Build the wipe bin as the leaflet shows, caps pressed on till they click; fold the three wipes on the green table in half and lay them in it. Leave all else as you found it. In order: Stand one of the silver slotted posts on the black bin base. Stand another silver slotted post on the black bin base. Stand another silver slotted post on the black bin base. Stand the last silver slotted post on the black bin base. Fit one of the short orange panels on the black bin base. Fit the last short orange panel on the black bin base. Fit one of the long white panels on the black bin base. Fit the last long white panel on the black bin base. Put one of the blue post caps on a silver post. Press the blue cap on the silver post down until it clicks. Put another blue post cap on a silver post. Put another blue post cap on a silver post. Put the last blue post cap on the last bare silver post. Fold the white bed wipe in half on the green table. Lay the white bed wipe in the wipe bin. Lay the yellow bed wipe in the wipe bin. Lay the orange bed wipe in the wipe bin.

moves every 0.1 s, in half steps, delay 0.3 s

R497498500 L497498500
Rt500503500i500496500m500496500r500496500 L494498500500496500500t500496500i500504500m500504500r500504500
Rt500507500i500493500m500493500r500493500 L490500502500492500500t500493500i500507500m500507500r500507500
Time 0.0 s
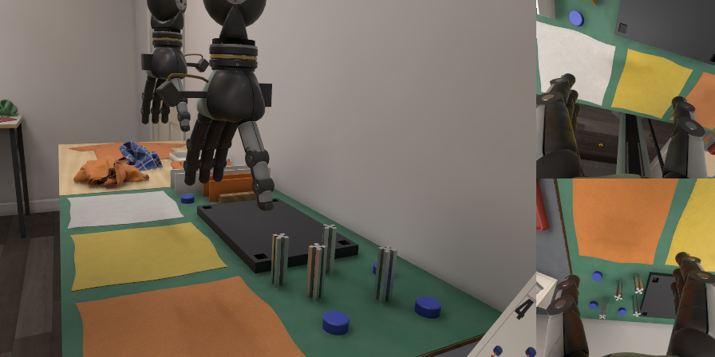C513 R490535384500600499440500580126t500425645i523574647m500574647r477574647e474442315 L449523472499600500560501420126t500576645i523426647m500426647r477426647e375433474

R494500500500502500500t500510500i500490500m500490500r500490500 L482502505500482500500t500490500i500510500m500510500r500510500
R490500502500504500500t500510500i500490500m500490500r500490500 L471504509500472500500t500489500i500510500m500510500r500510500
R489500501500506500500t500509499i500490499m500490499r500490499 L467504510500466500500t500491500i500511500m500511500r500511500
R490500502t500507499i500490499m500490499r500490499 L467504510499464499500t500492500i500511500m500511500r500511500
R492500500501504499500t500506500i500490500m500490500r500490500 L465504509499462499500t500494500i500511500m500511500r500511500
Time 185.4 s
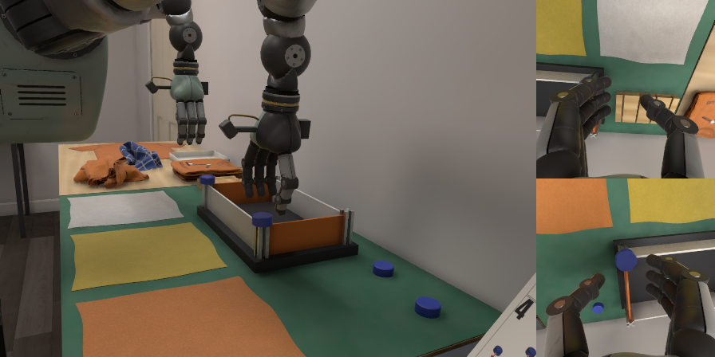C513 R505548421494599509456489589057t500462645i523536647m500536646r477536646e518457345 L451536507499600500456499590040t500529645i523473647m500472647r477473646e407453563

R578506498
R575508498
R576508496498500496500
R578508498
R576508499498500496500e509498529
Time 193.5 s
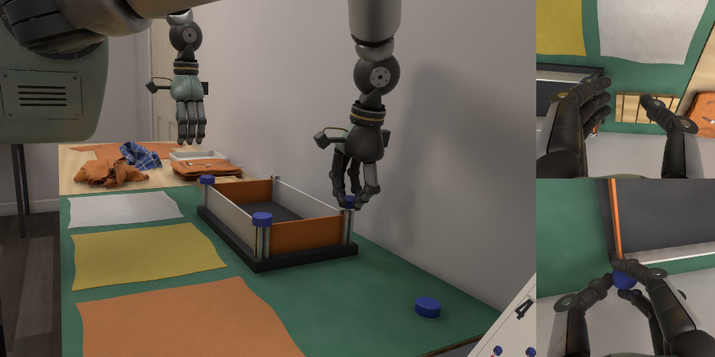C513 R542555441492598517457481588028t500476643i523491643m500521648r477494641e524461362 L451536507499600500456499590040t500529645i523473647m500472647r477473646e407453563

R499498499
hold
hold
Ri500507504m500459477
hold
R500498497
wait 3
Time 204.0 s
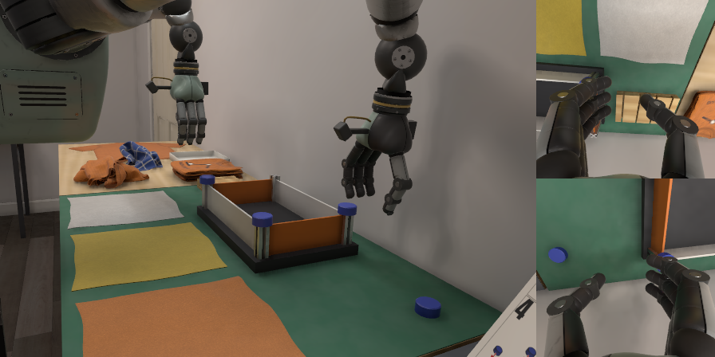C513 R549548421495599510456489589056t500462645i523536647m500536646r477536647e520457351 L451536507499600500456499590040t500529645i523473647m500472647r477473646e407453563

R527524438
R525534442
R524542444
R523544448
R522550452
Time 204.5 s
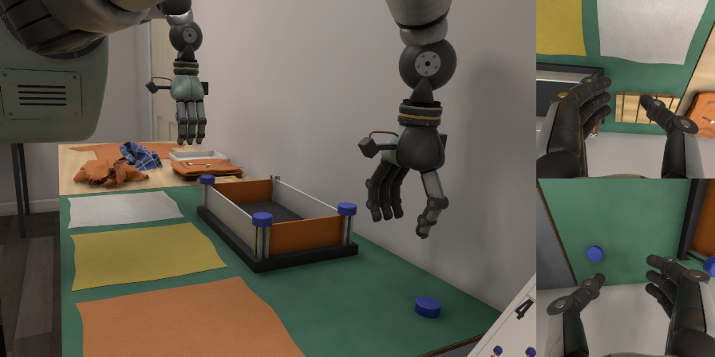C513 R557553403499600504456496590056t500462645i523536647m500536646r477536647e518459343 L451536507499600500456499590040t500529645i523473647m500472647r477473646e407453563

R518556459e503520497
R509562475
R502566489
R498552496e507534507
R499530499e506530508
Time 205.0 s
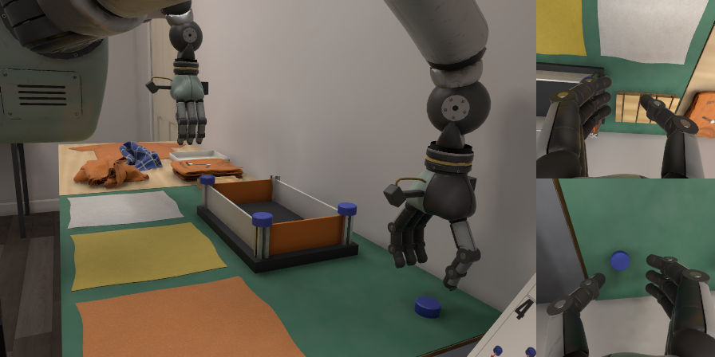C513 R563567390498600504456496590056t500462645i523536647m500536646r477536647e517465338 L451536507499600501456499590040t500529645i523473647m500472647r477473646e407453563

R497512500e503518503
hold
hold
hold
hold
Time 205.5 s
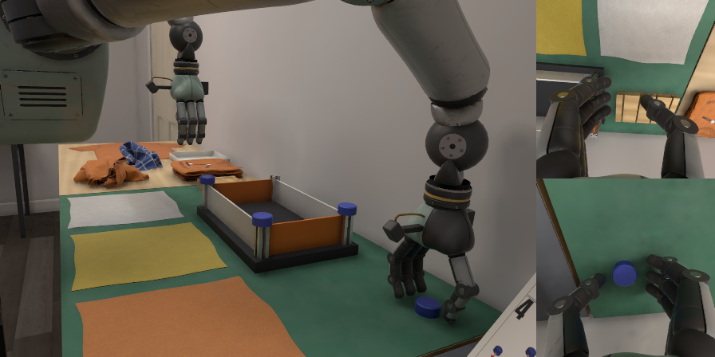C513 R563577389498600503456496590056t500462645i523536647m500536646r477536647e518472339 L452536507499600501456499590040t500529645i523473647m500472647r477473646e407453563

hold
R499496501
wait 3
R497502500
R497504500
R499506499
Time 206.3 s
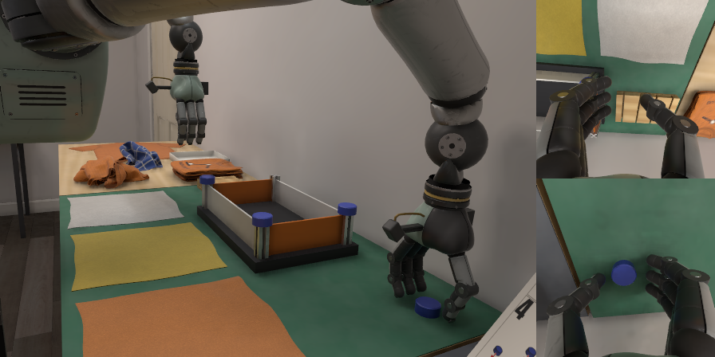C513 R563577390499600503456496590056t500462645i523536647m500536646r477536647e518472339 L451536507499600501456499590040t500529645i523473647m500472647r477473646e407453563

R500506500
hold
R497502500
hold
hold
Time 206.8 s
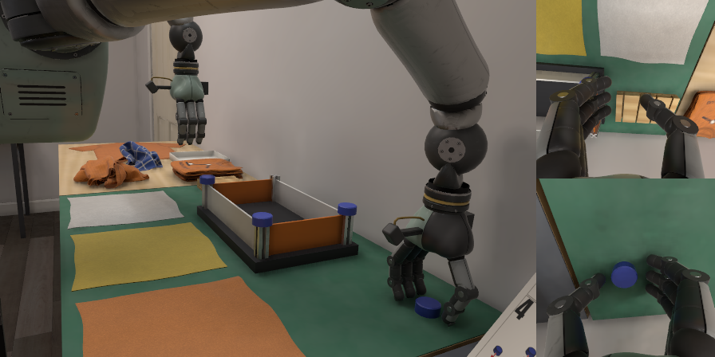C513 R563578389499600503456497590056t500462645i523536647m500536646r477536647e518472339 L451536507499600501456499590040t500529645i523473647m500472647r477473646e407453563

Rt500504500i500497500m500497500r500496500
Rt500505500i500495500m500495500r500495500
Ri500495500m500495500r500495500
Rt500505500i500495500m500495500r500495500
Rt500505500i500495500m500495500r500495500
Rt500505500i500495500m500495500r500495500
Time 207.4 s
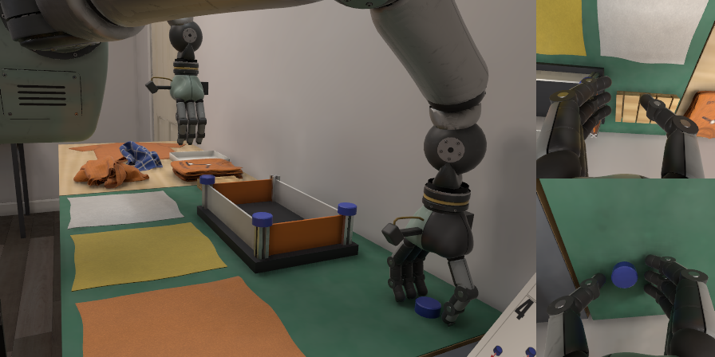C513 R563578389499600503456497590052t500463645i523533647m500533647r477532647e518472339 L451536507499600501456499590040t500529645i523473647m500472647r477473646e407453563

Rt500505500i500495500m500495500r500495500
Rt500505500i500495500m500495500r500495500
Rt500505500i500495500m500495500r500495500
Rt500506500i500495500m500495500r500495500
Ri500495500m500495500r500495500
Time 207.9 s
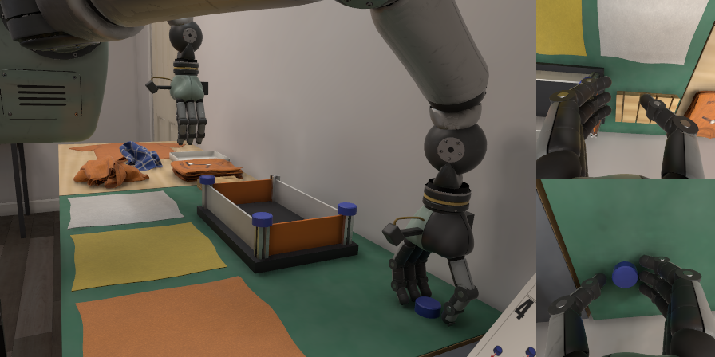C513 R563578389499600503456497590044t500464645i523526647m500526647r477526647e518472339 L451536507499600501456499590040t500529645i523473647m500472647r477473646e407453563

Ri500495500m500495500r500495500
Rt500506500i500495500m500495500r500495500
Ri500495500m500495500r500495500
R497502503501500501500t500506499i500495500m500495500r500495500
Rt500503499i500495500m500499500r500495500
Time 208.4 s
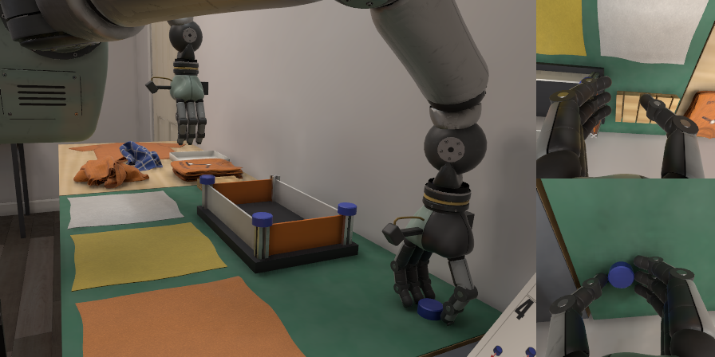C513 R563578389499600503456497590036t500466645i523519647m500519647r477518647e518472339 L451536507499600501456499590040t500529645i523473647m500472647r477473646e407453563

Rt500501499i500495500r500495500
Ri500495500r500494500
Ri500495500r500494500
Rt500501500i500495500r500494500
Ri500495500
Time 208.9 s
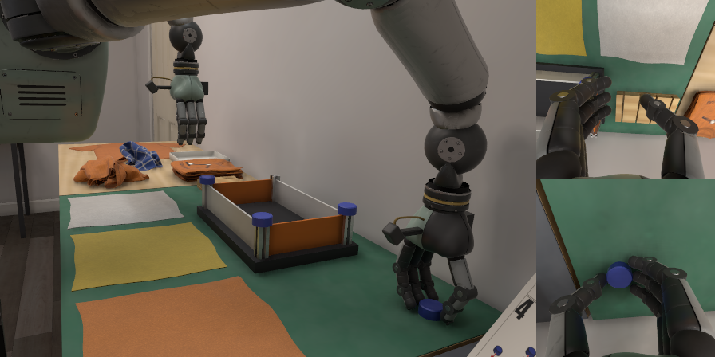C513 R563578389499600503456497590033t500466645i523512647m500517647r477511647e519472340 L451536507499600501456499590040t500529645i523473647m500472647r477473646e407453563

Rt500507499i500497499m500496499r500497499
Rt500520495i500492496m500490496r500492495
Rt500532489i500487492m500484493r500487492
Rt500533487i500487492m500481492r500487492
Ri500486493m500476490r500490495
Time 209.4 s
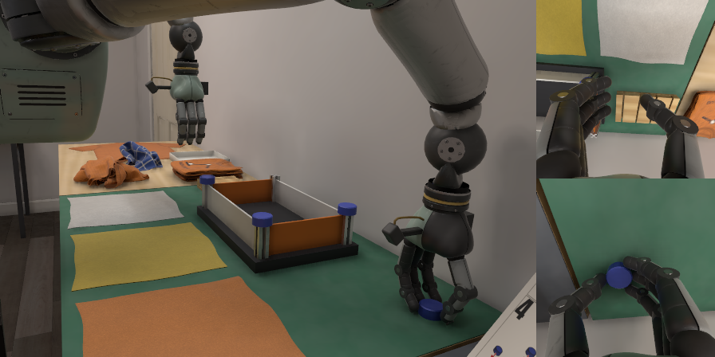C513 R563578390499600503456497590032t500466645i523506646m500516647r477504646e519472339 L451536507499600501456499590040t500529645i523473647m500472647r477473646e407453563

Rm500473489r500496499
Rt500524491r500501502
Rt500527489i500484493m500471488r500501502
R499494499r500500501
R499480499
R497456500t500525490i500486492m500472488
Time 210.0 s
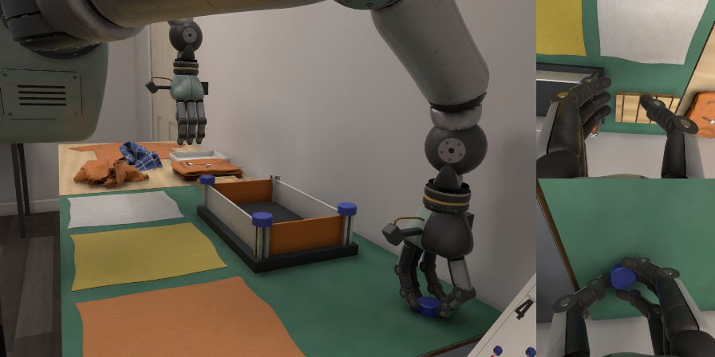C513 R563578390499600503456496590028t500473643i523504645m500519647r477492640e518473339 L451536507499600501456499590040t500529645i523473647m500472647r477473646e407453563

R497428500t500519494i500489494m500475490r500504502
R496410502t500518494
R495406506t500520494r500503502
R490414520t500523492i500487494m500473489r500500501e498458511
R481432545t500527490i500486493m500472488r500498499e506462527
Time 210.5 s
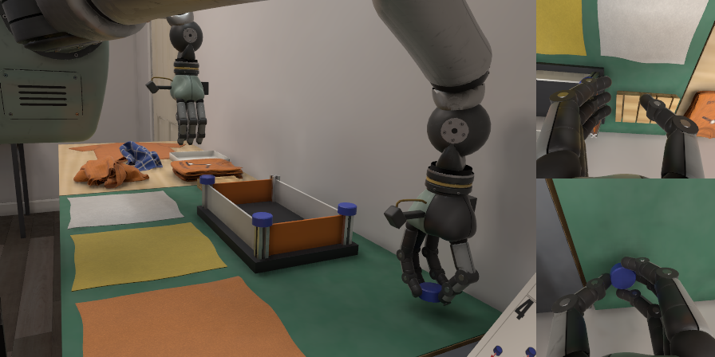C513 R563570390499600503456496590028t500473643i523504645m500519648r477492641e517469337 L452536507499600501456499590040t500529645i523473647m500472647r477473646e407453563

R472452567t500526490e510462539
R467476578501500501500t500520494i500492496m500475490r500501500e514470547
R465492584t500517494i500503502m500472488e518484554
R465498584i500509505m500470487e520494556
R465498587503500500500t500517494m500470486r500500499e518496557
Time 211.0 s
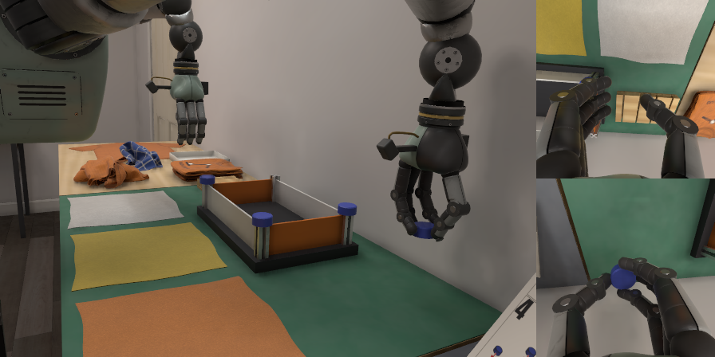C513 R559550399499600504456496590028t500474643i523496642m500520648r477493642e517459340 L451536507499600501456499590040t500529645i523473647m500472647r477473646e407453563

R465498587504500501500e517498559
R463496585t500518493i500506503m500469485e516498560
R463496585503500500500t500519493m500468485r500499500e515500564
R465498584503500500500t500521492i500504503m500465484r500497500e512500565
R463498585t500522492r500496499e509500570
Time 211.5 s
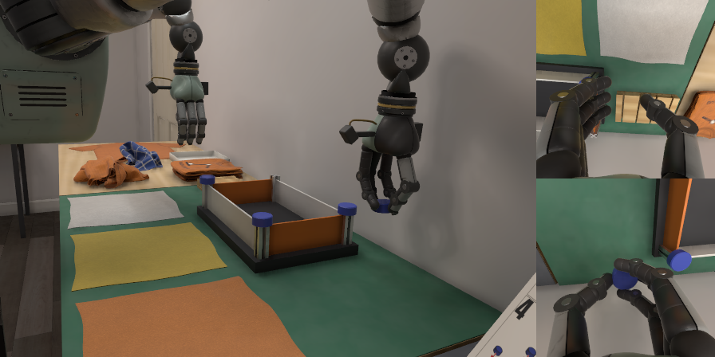C513 R550549422498600505456495590028t500475643i523495642m500521649r477493641e521456354 L451536507499600501456499590040t500529645i523473647m500472647r477473646e407453563

R465498584503500500500m500464483e506500570
R466498585t500523491i500504503r500496498
R465500584503500500500t500524491m500463482r500495498
R465500584t500525490
R465500584501500501500m500462481
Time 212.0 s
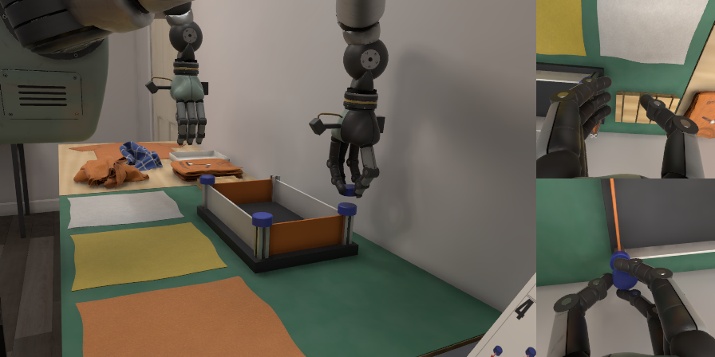C513 R541549445498600507456493590028t500475643i523494642m500521649r477492641e523456372 L451536507499600501456499590040t500529645i523473647m500472647r477473646e407453563

R465500584t500526490r500495497
R466500582t500527489i500504503m500461480r500494497e483502584
R465500584e477500585
R463502583
R464502581
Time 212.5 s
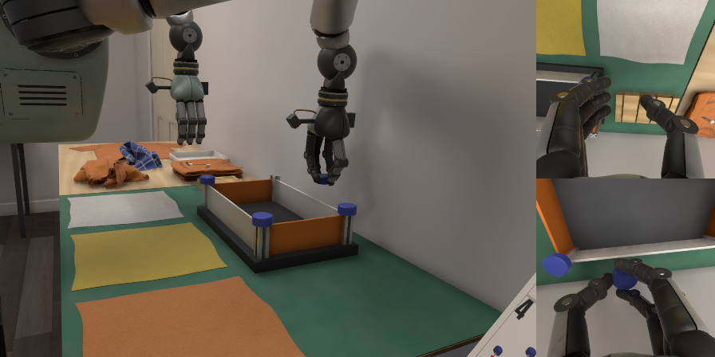C513 R532549469497600507456492590028t500476643i523494643m500521649r477491641e522457393 L451536507499600501456499590040t500529645i523473647m500472647r477473646e407453563

R465502584m500460479r500496497
R465500584
R465500584
R466502582i500505503r500497498
R471502568
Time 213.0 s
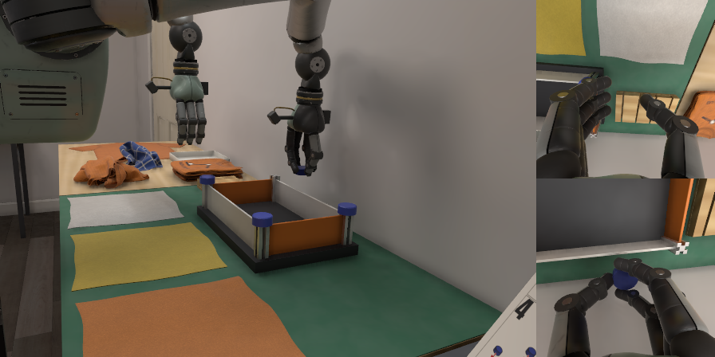C513 R523550492498600508456492590028t500476643i523494643m500521649r477490641e515459415 L451536507499600500456499590040t500529645i523473647m500472647r477473646e407453563

R480500546
R488498522i500505503m500459478
R496498504
hold
hold
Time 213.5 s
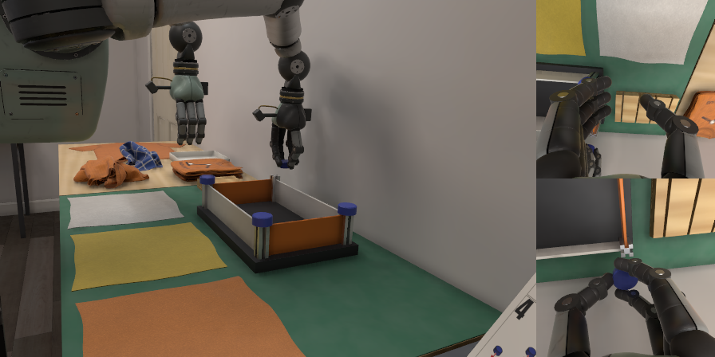C513 R515550512498600507456492590028t500476643i523495644m500521649r477490641e502462435 L451536507499600500456499590040t500529645i523473647m500472647r477473646e407453563

Ri500506503m500459477
hold
hold
R500498494
hold
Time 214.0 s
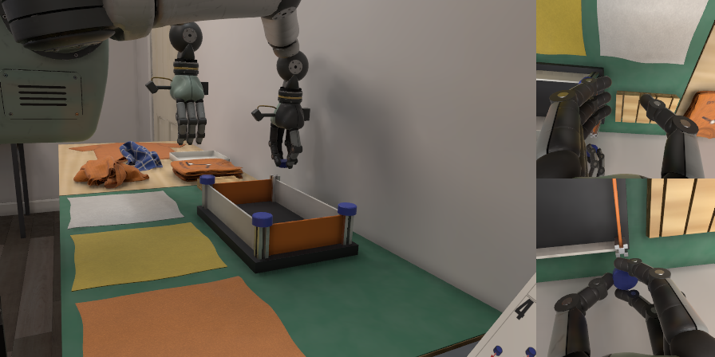C513 R514550513498600508456492590028t500476643i523495644m500521649r477490641e501463436 L451536507499600500456499590040t500529645i523473647m500472647r477473646e407453563

Ri500507504r500497499
R498498496
hold
R498500496
R496500496i500505502r500498498
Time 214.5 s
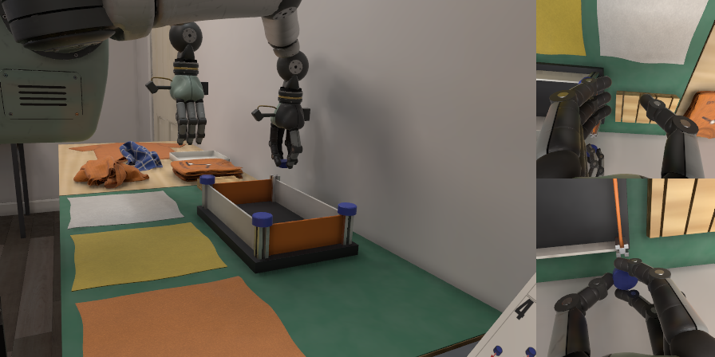C513 R515550513498600508456492590028t500476643i523495644m500521649r477490641e501463436 L451536507499600500456499590040t500529645i523473647m500472647r477473646e407453563

R490502493t500526489i500503501
R484506488
R477510484501500501500e512500487
R475512486
R477512487501500501500
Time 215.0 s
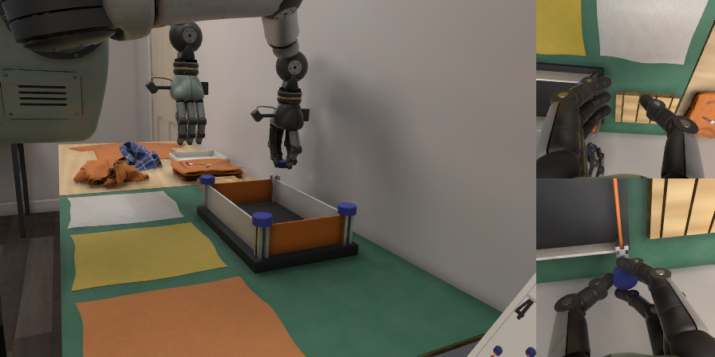C513 R514551513498600508456492590028t500476643i523497645m500521649r477490641e502463435 L451536507499600500456499590040t500529645i523473647m500472647r477473646e407453563

R484510491
R493508493r500499500
R497504494
hold
hold
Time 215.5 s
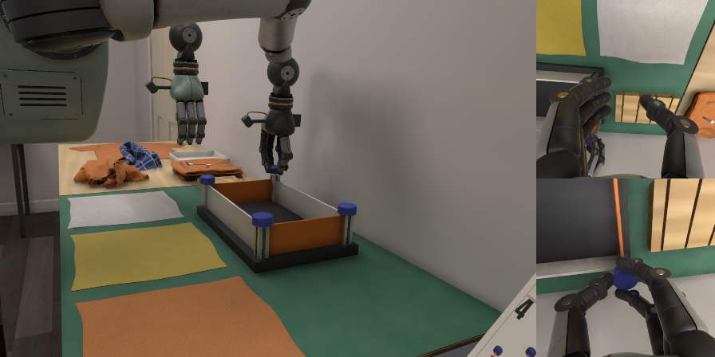C513 R508554510497600509456491589028t500476643i523497645m500521649r477490640e505463431 L451536507499600500456499590040t500529645i523473647m500472647r477473646e407453563

hold
R499500499
Ri500504502
R499502499
R499502499
R497504497
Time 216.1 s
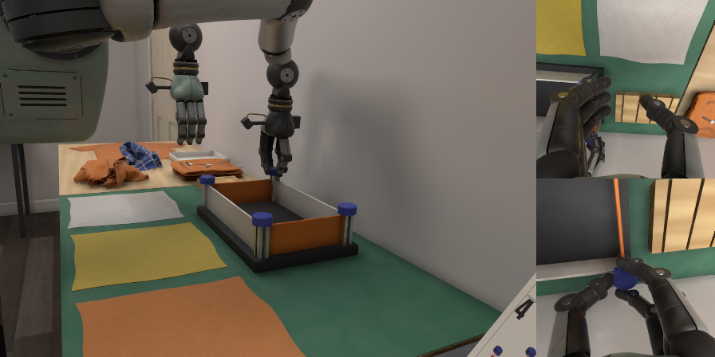C513 R508555510497600509456491589028t500476643i523497645m500521649r477490641e505464431 L451536507499600500456499590040t500529645i523473647m500472647r477473646e407453563

hold
R500500497
hold
hold
hold
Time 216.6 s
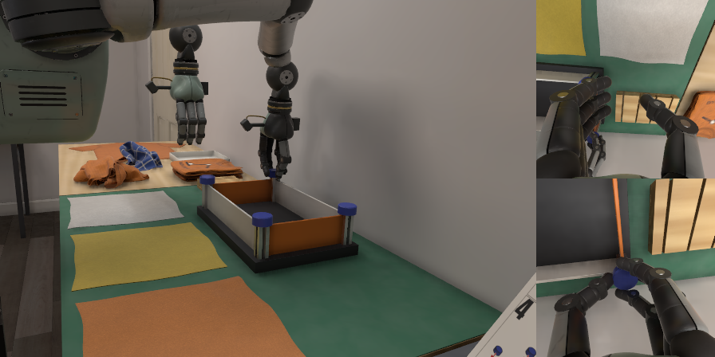C513 R508556510497600509456491589028t500476643i523497645m500521649r477490641e505465432 L451536507499600500456499590040t500529645i523473647m500472647r477473646e407453563

R498500496
R498504496
R500504497
R500504497
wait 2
R500506497
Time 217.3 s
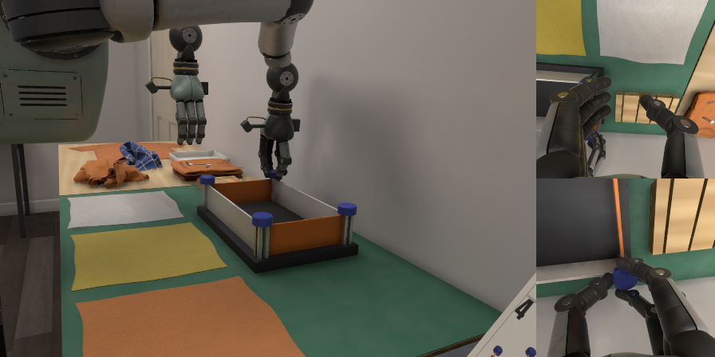C513 R508557510497600509456491589028t500476643i523497645m500521649r477490641e505465432 L451536507499600500456499590040t500529645i523473647m500472647r477473646e407453563

R500510497
R498512496t500526490i500505502m500460478
R498514496
R500516497
R500518497500500500500
hold
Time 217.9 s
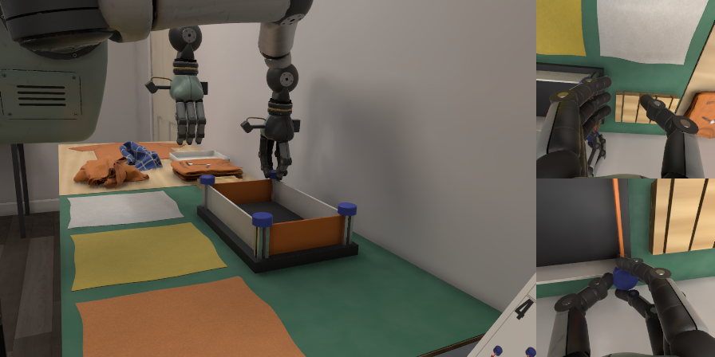C513 R508557510497600509456490589028t500476643i523497645m500521648r477490641e505465432 L451536507499600500456499590040t500529645i523473647m500472647r477473646e407453563

Rt500528487i500490493m500471490r500496497
hold
hold
R497510497
R497502497
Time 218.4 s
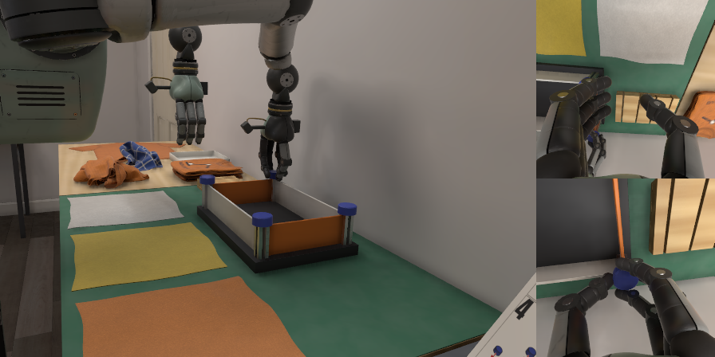C513 R508558510497600509456490590028t500477643i523496644m500522649r477490641e505466432 L451536507499600500456499590040t500529645i523473647m500472647r477473646e407453563

R497498497
R498492496i500496498m500464487r500499501
R498486496t500524489i500500501m500462486r500498500
R498484496i500499500
R500484497
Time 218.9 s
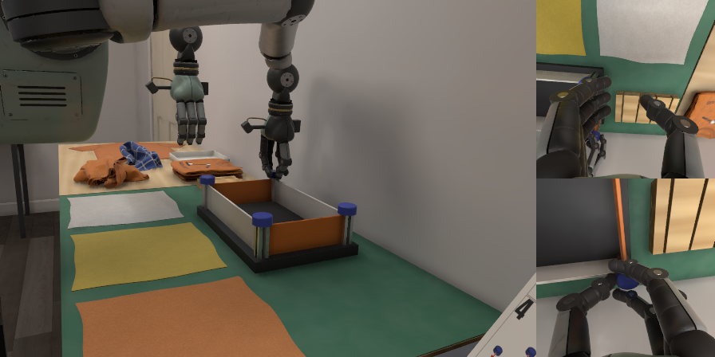C513 R508558510497600509456490590028t500481642i523488639m500526650r477487638e505466431 L451536507499600500456499590040t500529645i523473647m500472647r477473646e407453563

R503490497
R506496497i500498499m500460484
hold
hold
hold
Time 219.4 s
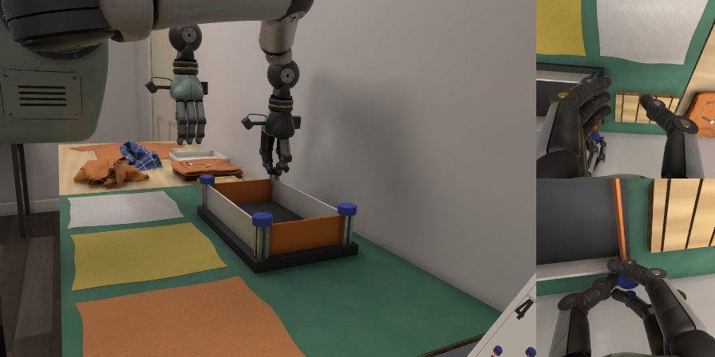C513 R509555510497599510456490589027t500482642i523487639m500527651r477485639e506464431 L451536507499600500456499590040t500529645i523473647m500472647r477473646e407453563

R498500490
R498500485
R499504486
R501508490
R498512493
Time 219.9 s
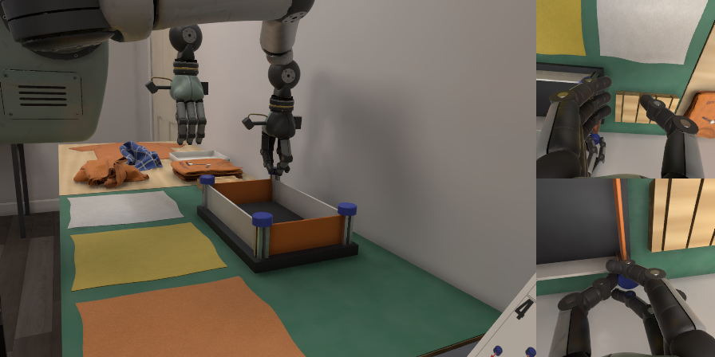C513 R509555510497599510456490589027t500482642i523485638m500527651r477485638e506464431 L451536507499600500456499590040t500529645i523473647m500472647r477473646e407453563

R500510494
R500506494
hold
hold
Rt500517493m500473492
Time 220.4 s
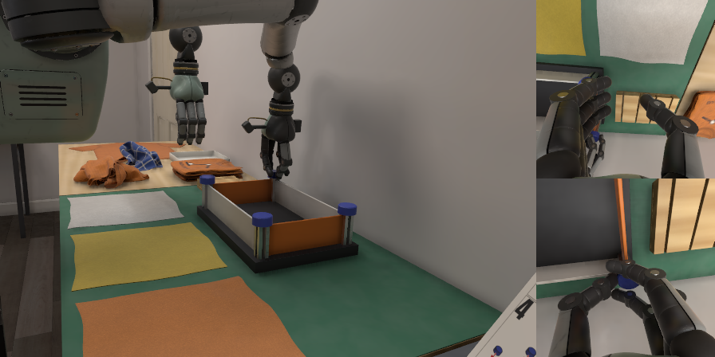C513 R509557509497599510456489589027t500482642i523485638m500527651r477485638e507466430 L451536507499600500456499590040t500529645i523473647m500472647r477473646e407453562

Rt500506498m500489498
Rt500499500m500499500
Ri500501500m500499500r500501500
Ri500502500m500500499r500502500
Rt500499499
Rt500497500i500504501m500502500r500504501
R498498496t500491501i500513504m500502498r500513504
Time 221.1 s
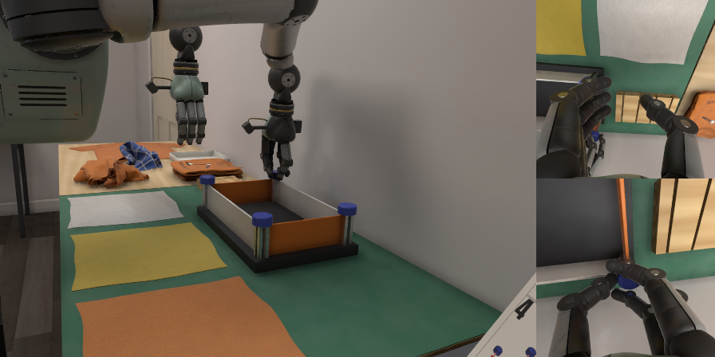C513 R509558508497599510456490589032t500480643i523486638m500530651r477485638e507466430 L451536507499600500456499590040t500529645i523473647m500472647r477473646e407453562

Rt500485502i500522506m500500497r500518505
Rt500484502i500525506m500500496r500532506
Rt500485502i500541506m500499496r500540506
Rt500484501i500543506m500499496r500550505
Rt500485500i500544505r500549504
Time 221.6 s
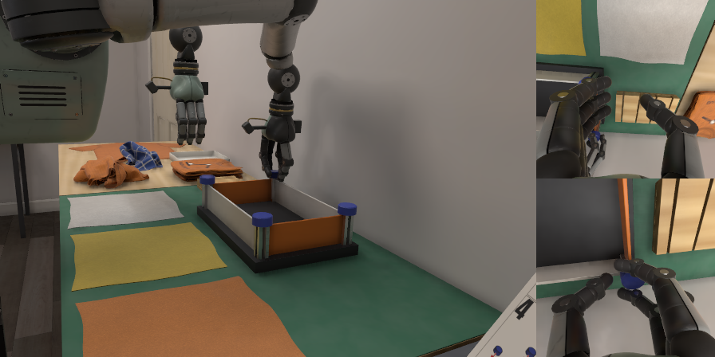C513 R509558508497600509456491590047t500471644i523497640m500535649r477495640e507466430 L451536507499600500456499590040t500529645i523473647m500472647r477473646e407453563

Rt500491500i500544504m500490497r500548502
Rt500498500i500547502m500483498r500546501
Rt500503500i500547500m500478497r500545500
Rt500504500i500548500m500473498r500544500
Rt500504500i500542500m500476498r500534500
